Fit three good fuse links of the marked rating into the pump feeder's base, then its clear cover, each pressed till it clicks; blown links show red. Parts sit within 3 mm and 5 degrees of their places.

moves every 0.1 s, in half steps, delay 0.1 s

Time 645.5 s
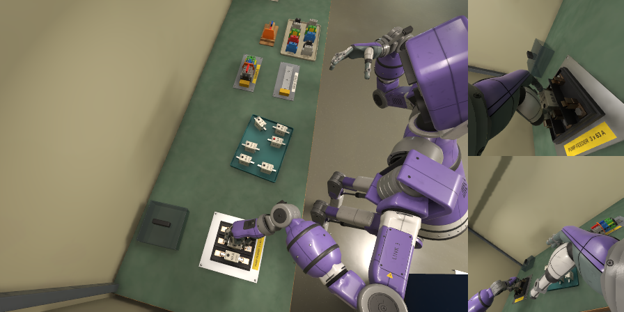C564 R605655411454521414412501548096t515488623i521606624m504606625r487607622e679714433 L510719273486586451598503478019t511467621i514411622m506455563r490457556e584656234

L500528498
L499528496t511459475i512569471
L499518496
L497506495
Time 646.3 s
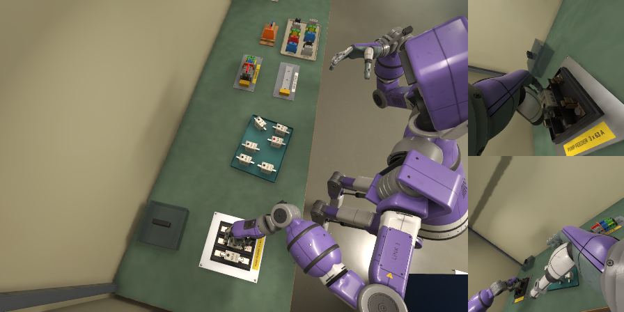C564 R604655410454522414412501548096t515488623i521606624m504606625r487607622e679714433 L511719273487586451598502478019t513466621i515411622m506455563r490457556e585657233

hold
hold
L498498502t505467483i506557484
L498500502t501488496i501523499
Lt500501500i500499500
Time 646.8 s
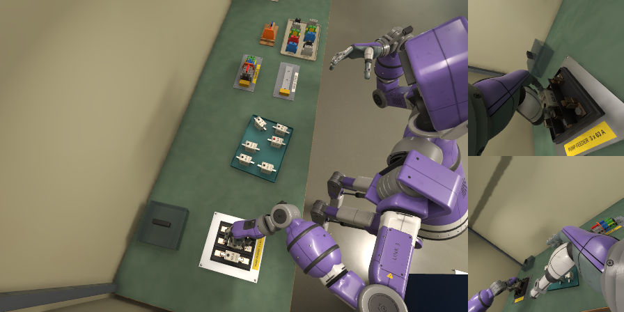C564 R604655410454521414412501548096t515488623i521606624m504606625r487607622e679714433 L510719273486586451597503478020t513468622i516412623m506455563r490457556e585657233

L500498500i499497499
L502482502t501499499i500496499
L501462508t500500499i500497499
L498446530500502500500t500506500i500496500m500501502r500501502
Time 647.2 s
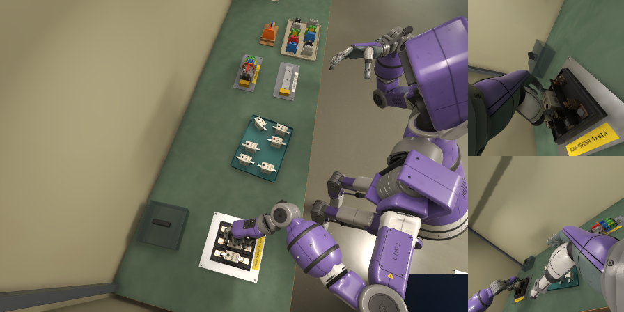C564 R604655410454521414412501548096t515488623i521606624m504606625r487607622e679714433 L510715274486586451598503478024t514471622i515408622m506455563r490457556e585657233

L496440554500506500500t501517502i500498502m500501505r500501505
L494454584498510500500t501518502i500501503m500502507r500503506
L494476601498514500500t501512502i500505503m500501507r500502506
L493492613498516500500t501505501i500506502m500500506r500501505
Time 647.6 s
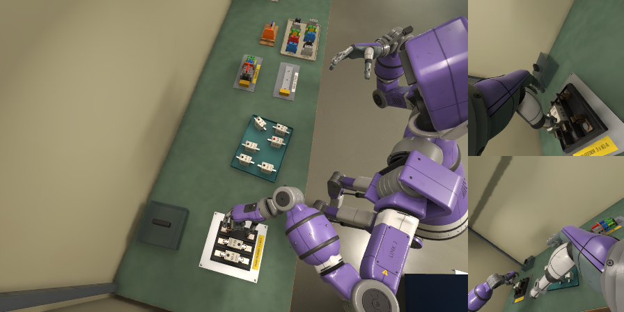C564 R604655410454521414412501548096t515488623i521606624m504606625r487607622e679714433 L509706289483586451596503471040t514488624i515408624m506457570r490460562e575656239

L495498613500516500500i500506501
L499502614498516500500i500505500e420492567
L501500616498518500500i500505500m500500501r500500501e423488575
L503500613500518500500e433486577
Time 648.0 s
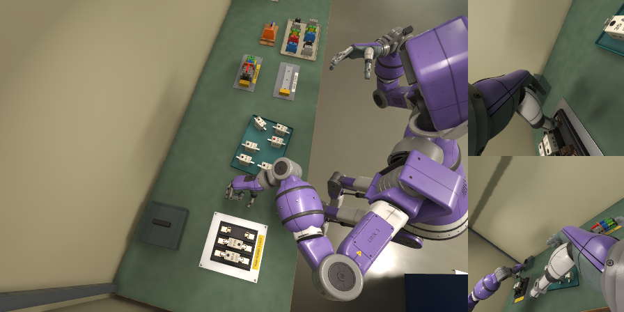C564 R604655410454522414412501548096t515488623i521606624m504606625r487607622e679714433 L509705313477585452592502460039t515489624i515415625m506457574r490460565e559654253

L507500613500520500500e441492578
L512500610500520500500e448498582
Re502498500 L516500613500520500500e451496587
L520502612498520500500e457496590
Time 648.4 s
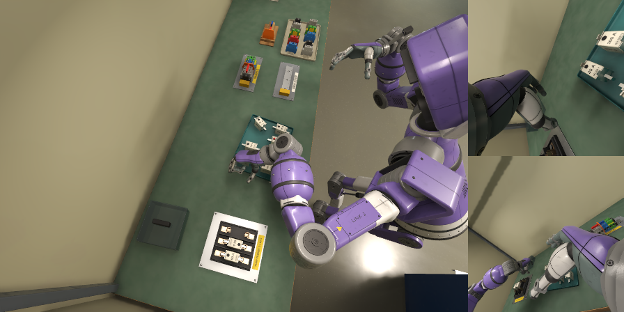C564 R604655410454522414412501548096t515488623i521606624m504606625r487607622e679713432 L511705336471585456585502448038t515489624i515416625m506457574r490460566e548653270

L524500610498520500500e462494593
L529498607500520500500
L533502606500520500500
L537500609500520500500
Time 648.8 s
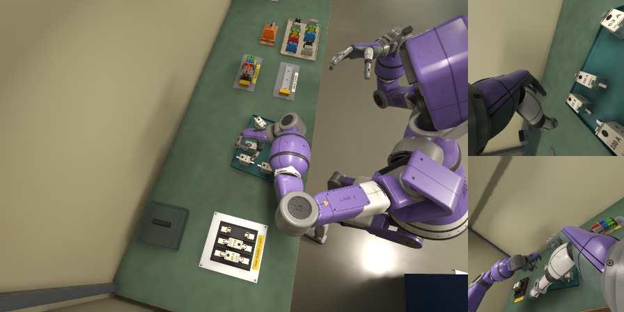C564 R604655410454522414412501548096t515488623i521606624m504606625r487607622e679714433 L517705359465584459577501436038t515489624i515416625m506457574r490460566e541653289

L539502607500518500500e488498597
L543502608500518500500e494496599
L544504604500516500500e500500598
L543508597500516500500e506506591
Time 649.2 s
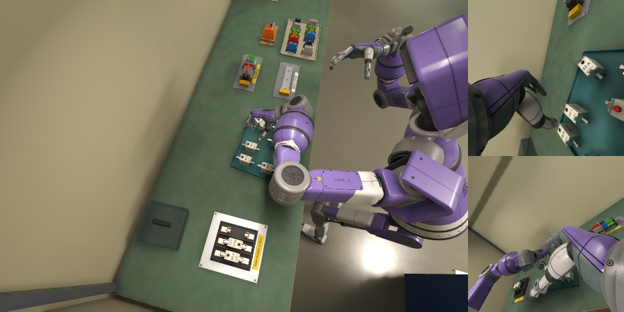C564 R604655410454522414412501548096t515488623i521606624m504606625r487607622e679714433 L526706381460584463569500427038t515489624i515416625m506457574r490460566e540653310

L542510591500514500500e511508585
L538516578500512500500e513510574
L531522563500508500500
L521524541500506500500
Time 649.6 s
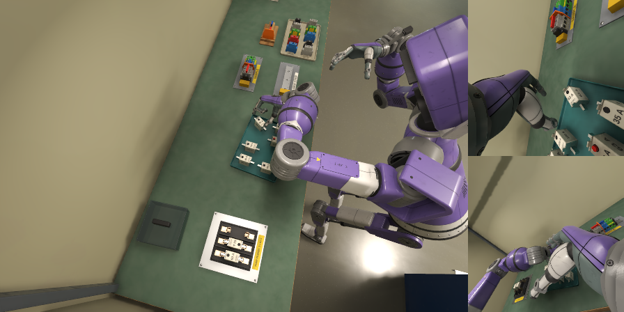C564 R604655410454521414412501548096t515488623i521606624m504606625r487607622e679714433 L534709398457584466563500422038t515489624i515416625m506457574r490460566e543655325

L512524525
L504516511
L501506504
L500500500
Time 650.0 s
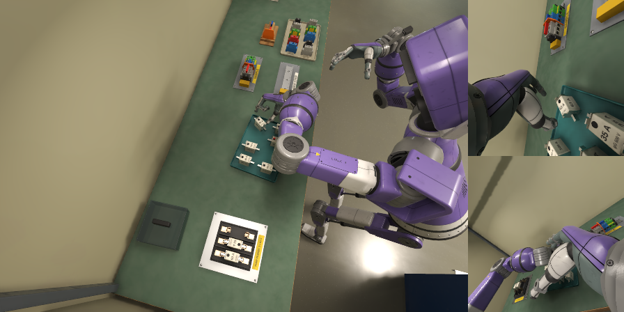C564 R604655410454522414412501548096t515488623i521606624m504606625r487607622e679714433 L535713401457584466561500421038t515489624i515416625m506457574r490460566e544657329

hold
L500502498
L500518500
L502536500
L502544500
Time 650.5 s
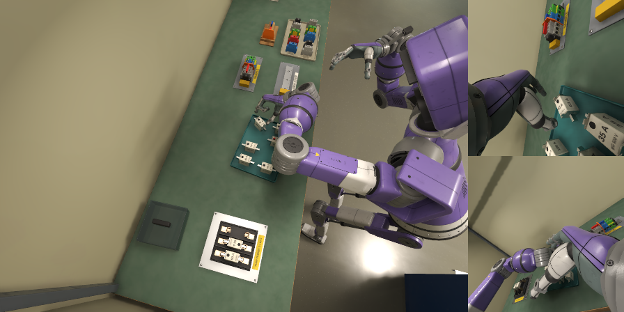C564 R604655410454521414412501548096t515488623i521606624m504606625r487607622e679714433 L535716401457584466562500421038t515489624i515416625m506457574r490460566e544659329

L500540498
L500532498e502510502
L500524500
L500512500
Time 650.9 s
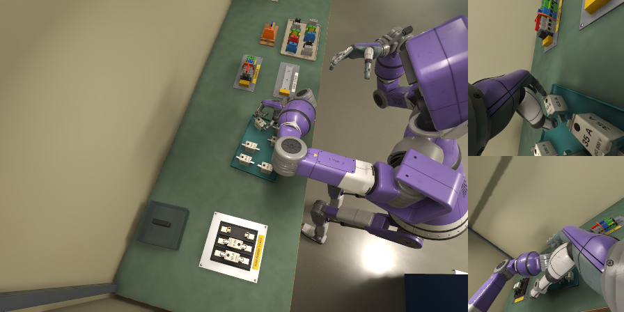C564 R604655410454521414412501548096t515488623i521606624m504606625r487607622e679714433 L535723401457584466561500421038t515489624i515416625m506457574r490460566e544662330

hold
L500500500
hold
Lt500499500i500503500
Lt500497500i500505500
Lt500496500i500505500
Lt500496500i500505500
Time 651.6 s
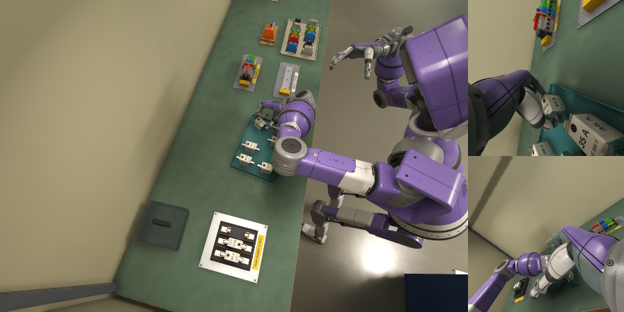C564 R604655410454521414412501548096t515488623i521606624m504606625r487607622e679714433 L535724401457584466561500421034t515487624i515420625m506457574r490460566e544662330

Lt500496500i500505500
Lt500496500i499500500
Lt500496500i500499500
Lt502479496i503522495m500500499r500500499
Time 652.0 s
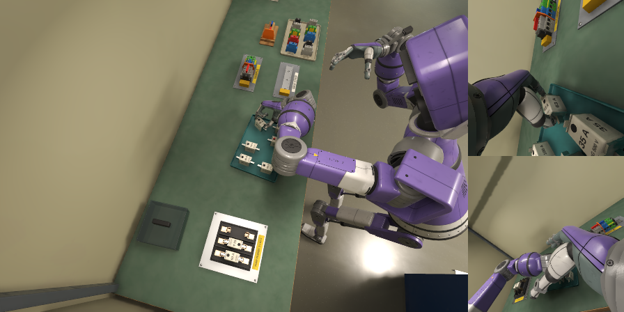C564 R604655410454521414412501548096t515488623i521606624m504606625r487607622e679714433 L536724401457584466561500421029t515483624i515422625m506457574r490460566e544662330

Lt504458485i506544483m500500497r500500497
Lt507444471i509556468
L500496500i508554469m500500497r500500497
L498478500t508445470i509556467m500500497r500500497
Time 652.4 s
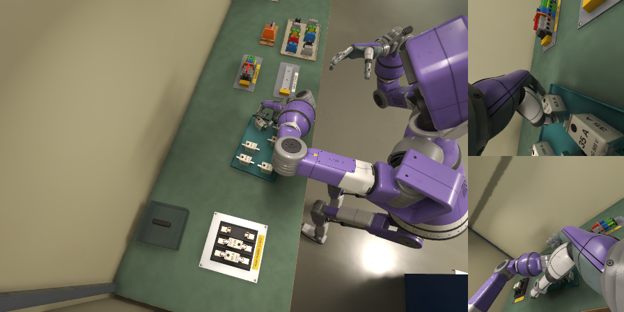C564 R604655410454521414412501548096t515488623i521606624m504606625r487607622e679714433 L536724401457584466561500421022t515475623i516419624m506457571r490460563e544662330

L497456495t507452474i510562466m500500497
L493432484t506457476i511567466m500500497r500499497
L487420471500498500500t505460478i512569467m500500497r500499497
L475416451500492500500e486452446
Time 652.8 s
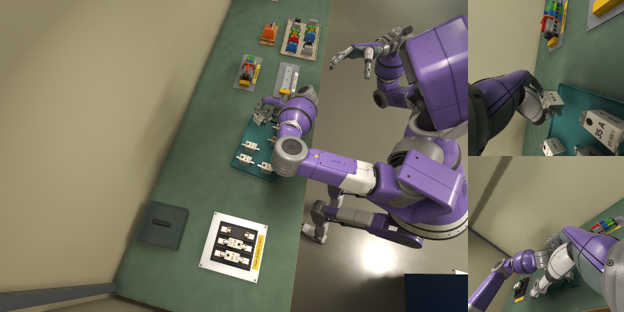C564 R604655411454521414412501548096t515488623i521606624m504606625r487607622e679714433 L534711398457584466562500421019t517468622i514413622m506456567r490459559e543656325

L466432433500488500500t504459477i512570467m500500497r500499498e487458437
L457452415500486500500e488470421
L454472406500484500500e492482413
L454488400498482500500m500499498r500499499
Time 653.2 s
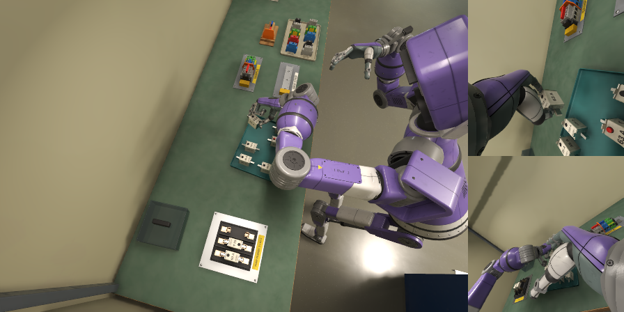C564 R604655410454521414412501548096t515488623i521606624m504606625r487607622e679714433 L526701382461584463569500427019t517468622i514412622m506456564r490458557e540650310

L455494402500482500500
L460500399500482500500
L464500400500482500500e512502415
L467500394498480500500e518498416
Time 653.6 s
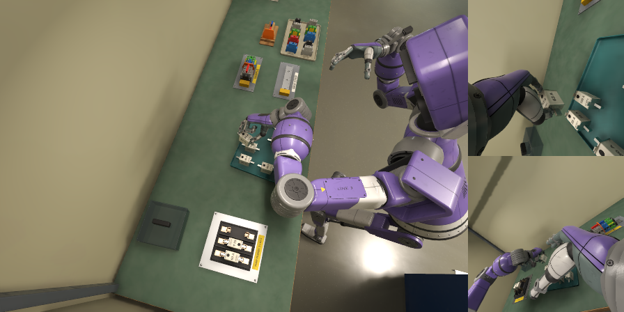C564 R604655410454521414412501548096t515488623i521606624m504606625r487607622e679714433 L517700361466584458578500437019t517468622i514412622m506455563r490457556e541651291

L472498397498480500500e521500419
L477498396500480502500e527502420
L479502392500480500500
L484498391500480500500
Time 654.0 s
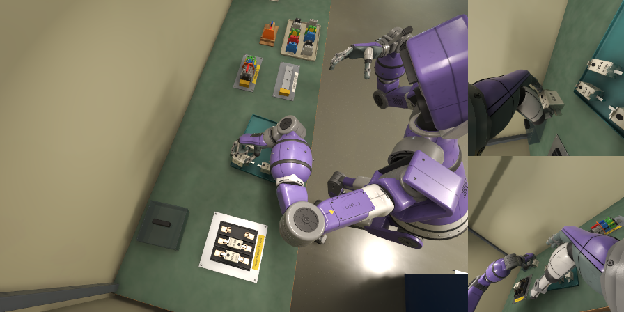C564 R604655410454521414412501548096t515488623i521606624m504606625r487607622e679713432 L512700339472584454586501448019t517468622i514412622m506455563r490457556e546651273

L490500390498480500500t503460477i512571466
L493500393498480500500
L497500394500482500500
L500502390500482500500
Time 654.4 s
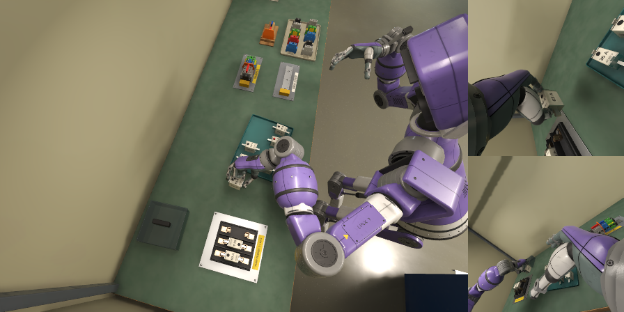C564 R604655411454521414412501548096t515488623i521606624m504606625r487607622e679713432 L510701316479584450592500461019t514467622i514412622m506455563r490457556e556653256

L504502393500484502500
L505506395498484500500
L508512404498486500500e569512446
L507516418500488500500e561514454
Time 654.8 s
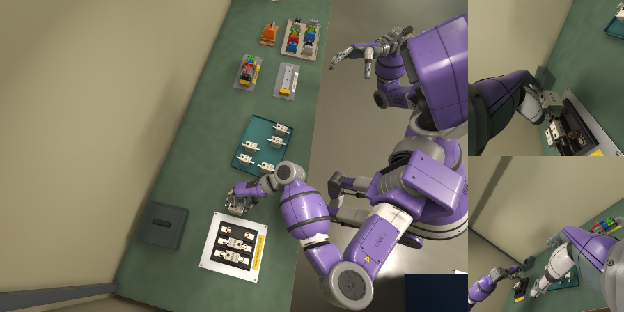C564 R604655410454521414412501548096t515488623i521606624m504606625r487607622e679714433 L511702294484584448596500471019t514467622i514411622m506455563r490457556e570655242

L506518434500492500500e553512465
L504520456e534504480
L503522474e520502490
L500516488500498500500e509502496
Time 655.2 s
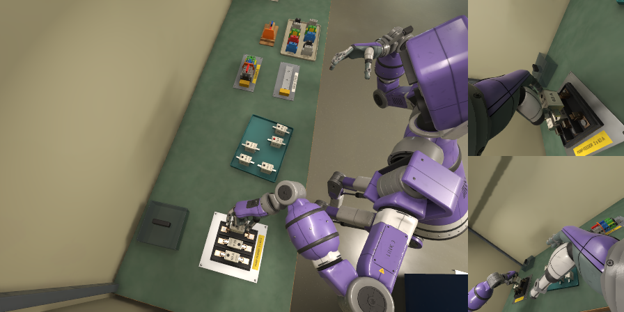C564 R604655410454522414412501548096t515488623i521606624m504606625r487607622e679714433 L512706284486584447597500474019t514467622i514411622m506455563r490457556e578656237

hold
hold
hold
hold
L504514501502502500500
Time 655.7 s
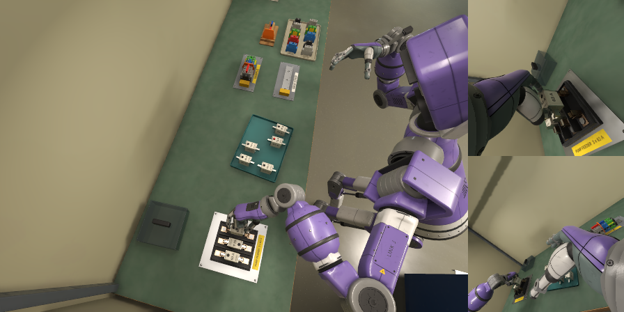C564 R604655410454521414412501548096t515488623i521606624m504606625r487607622e679714433 L512707284487584447597500475019t514467622i514411622m506455563r490457556e578657237

L506530499
L507534497502502498500
L504526499
L500514500
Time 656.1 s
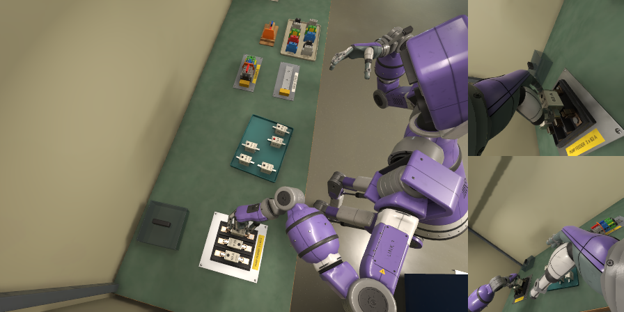C564 R604655410454521414412501548096t515488623i521606624m504606625r487607622e679714433 L513713283487585449597500474019t514467622i514411622m506455563r490457556e579657236

hold
hold
hold
L502510500
L502522500
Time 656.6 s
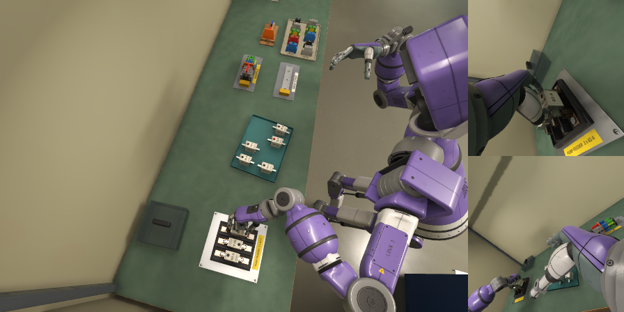C564 R604655410454521414412501548096t515488623i521606624m504606625r487607622e679714433 L513714283486585449597500474019t514467622i514411622m506455563r490457556e579657237

L500528500
L500526500
L500524500
L500522500
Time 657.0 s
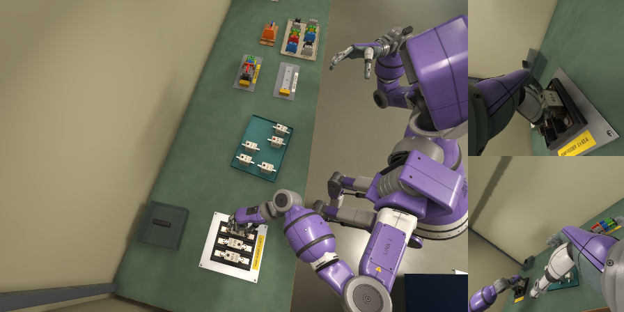C564 R604655410454521414412501548096t515488623i521606624m504606625r487607622e679714433 L513719283486585449597500474019t512467621i513411622m506455563r490457556e577656237

L500526500
L500528498t510458474i513569471
L498516498
L498506498
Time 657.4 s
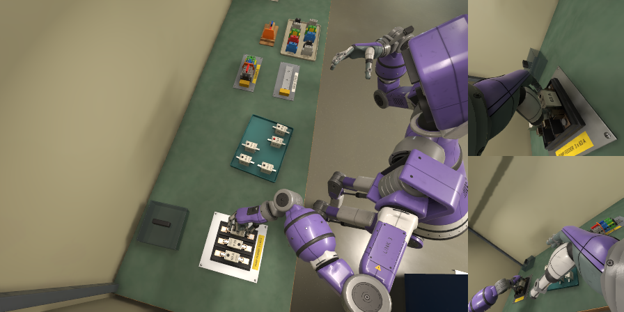C564 R605655410454521414412501548096t515488623i521606624m504606625r487607622e679714433 L513720284485584449597502475018t510466621i512410621m506455563r490457556e577656238

L496496497
L498488500
L498488500
hold
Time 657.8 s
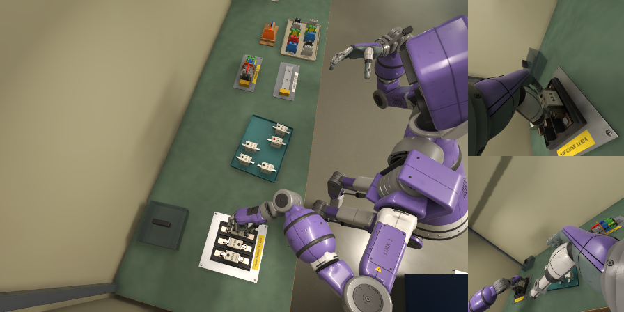C564 R604655410454522414412501548096t515488623i521606624m504606625r487607622e679714433 L513719283487585449597499474018t514466621i514410622m506455563r490457556e578656237

hold
hold
L497496504t503477490i505542494
L497498504t499500500i500504500
Lt499500500i500498500
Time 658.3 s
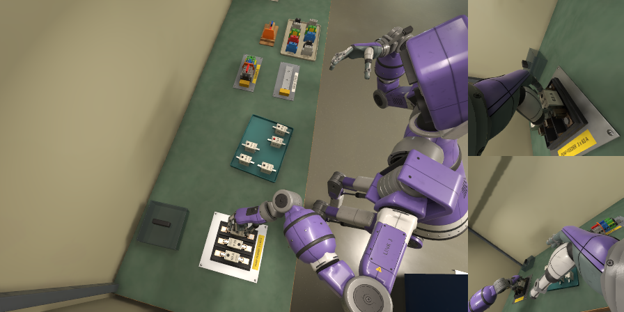C564 R604655410454522414412501548096t515488623i521606624m504606625r487607622e679714433 L513719283486585449596500474021t514470623i515412623m506455563r490457556e577656237

L504496501t500498499i499496499
L502482500t500499499i499496499
L496464499t501500499i500497499
L482442501t500514501i500494501m500501504r500501504
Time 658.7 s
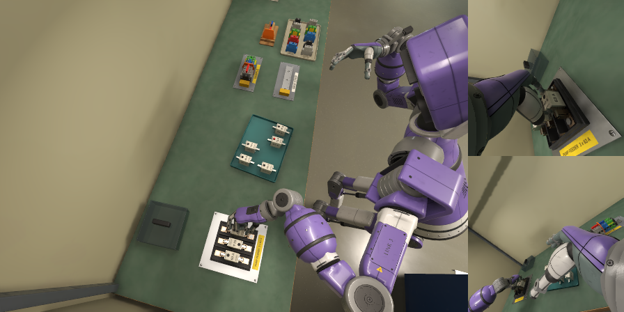C564 R604655410454521414412501548096t515488623i521606624m504606625r487607622e679714433 L513715283486585449597500474025t514471622i514407621m506455563r490457556e578656237

L465428504t501528501i501492503m500502507r500502506e491502506
L438428507498498502500t500524502i501496503m500501509r500502507e467500522
L415442507t500513501i501502502r500501505
L399462508496498501500i500506501m500499504r500501504
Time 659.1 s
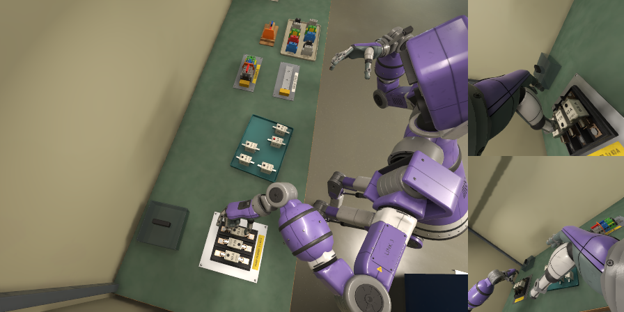C564 R604655410454522414412501548096t515488623i521606624m504606625r487607622e679714433 L501701285486584448597500475052t515496624i515401625m506457572r490459564e573656241

L391480508496496499500i500506501m500499502
L388492510498496502500i500505500m500500502
L386498509498498502500i500504500m500500501
L388504510495498503500i500504500e439490568
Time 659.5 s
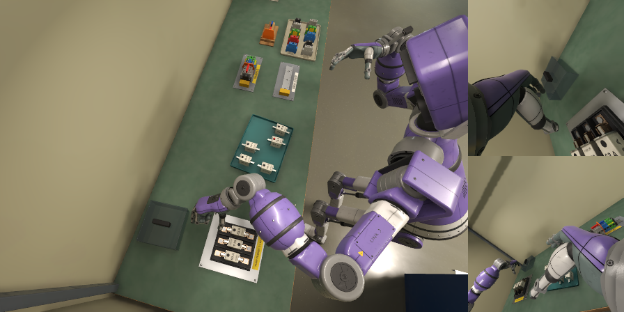C564 R604655410454522414412501548096t515488623i521606624m504606625r487607622e679714433 L478698286488583446597499477049t514496624i515408625m506457574r490460566e559654252

L386506509e439488578
L389506508497498504500
L397510507498498502500
L411514506498498502500
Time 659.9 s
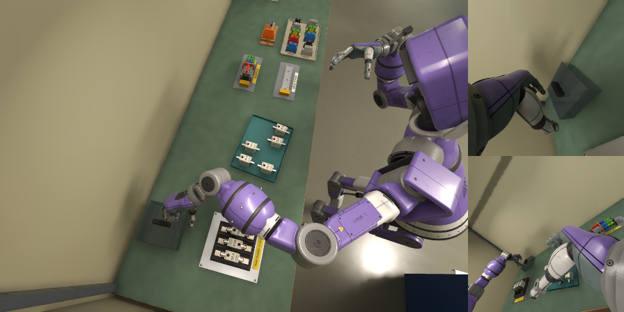C564 R604655410454522414412501548096t515488623i521606624m504606625r487607622e679714433 L456699288489582444598499479048t515496624i515411625m506457574r490460566e548652270

L426516507
L446520504497500504500
L465522502
L484516499
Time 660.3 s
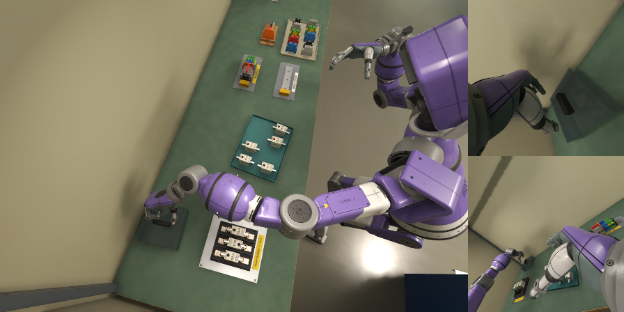C564 R604655410454522414412501548096t515488623i521606624m504606625r487607622e679714433 L444703290489582443598499480048t515496624i515411625m506457574r490460566e542655285

hold
hold
hold
L500520500
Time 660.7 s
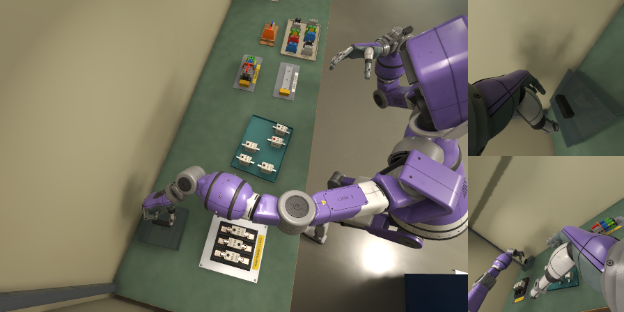C564 R604655410454522414412501548096t515488623i521606624m504606625r487607622e679714433 L443703290488581443598500480048t515496624i515411625m506457574r490460566e542655286

L500538500
L500546500
L500540500
L500532500
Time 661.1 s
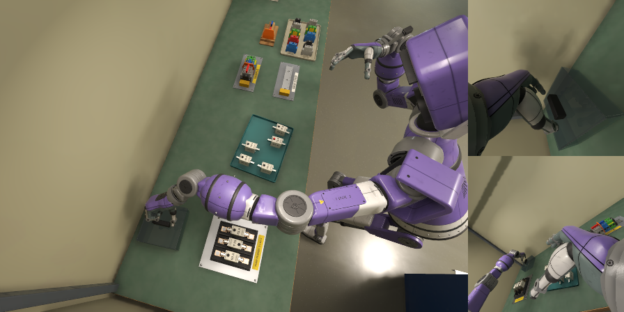C564 R604655410454521414412501548096t515488623i521606624m504606625r487607622e679714433 L443711290488581443598500480048t515496624i515411625m506457574r490460566e542659287

L500522500
L500512502
hold
hold
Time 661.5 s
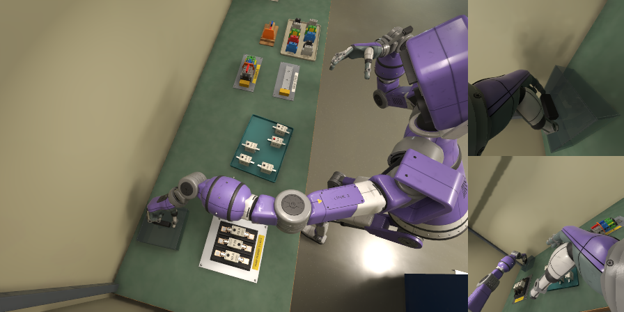C564 R604655410454521414412501548096t515488623i521606624m504606625r487607622e679714433 L443714290488581443598500480048t515496624i515411625m506457574r490460566e542660288

hold
Lt500497500i500503500
Lt500495500i500505500
Li500505500
Lt500495500i500505500
Lt500496500i500505500
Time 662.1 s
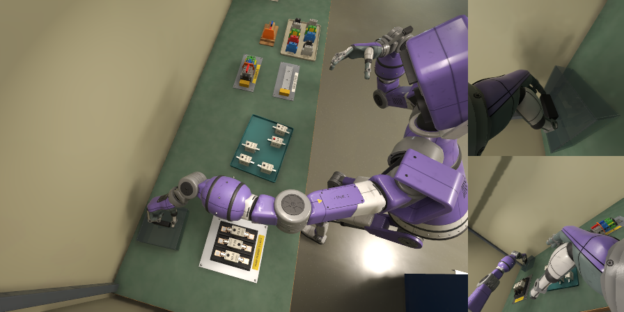C564 R604655410454521414412501548096t515488623i521606624m504606625r487607622e679714433 L443714290488581443598500480039t515490624i515417625m506457574r490460566e542660288

Lt500496500i500505500
Lt501500500i500501500
Lt502477497i503523496m500500499r500499499
Lt504454487i506545486m500500497r500500497
Lt506440474i508557472
L502496500i509556473m500500497r500500497
L502478500t507441472i511558470m500500497r500500497
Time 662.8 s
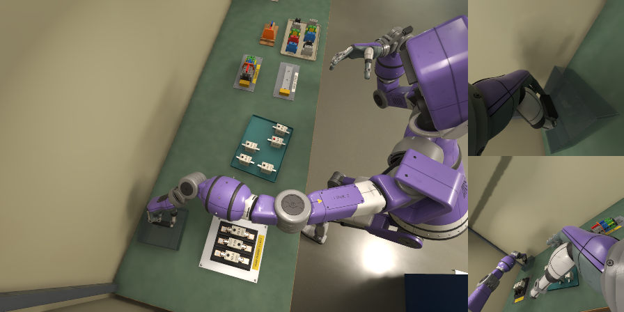C564 R604655410454521414412501548096t515488623i521606624m504606625r487607622e679714433 L443715290489581443598500480033t515484624i514416624m506456571r490460563e542660287

L504456499500502500500t506449476i510566469m500500497
L513436496500514500500t506454478m500500497r500499497e513462450
L526428493500528500500
L537434489500536500500t505457478i510572471m500500497r500499497
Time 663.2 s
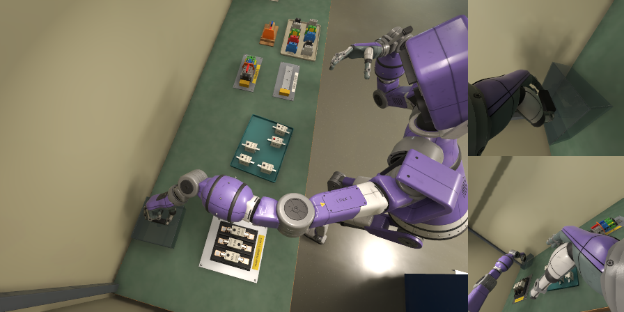C564 R604655411454521414412501548096t515488623i521606624m504606625r487607622e679714433 L445705289485581444596500474028t516474623i514406622m506456568r490459560e544654278

L543442486500540500500
L545456486500540500500m500500497r500499498
L550462485502540500500
L552472483502538500500
